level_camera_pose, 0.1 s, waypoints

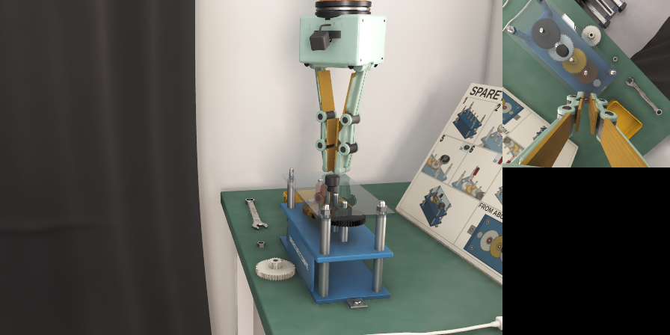R 148 217 890, 0 100 0, -71 0 70, 13. Base. Camera 370, 0 25 97, 100 0 0
R537554473500600500429500570013 B500500500

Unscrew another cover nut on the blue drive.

R537554473500600500430500571018 B501500500
